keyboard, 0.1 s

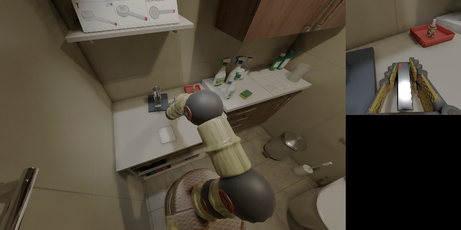R 36 722 699, 16 50 85, 98 0 -18, 31. Base. Camera 752, 0 79 61, 100 0 0

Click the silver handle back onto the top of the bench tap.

> r4 x12
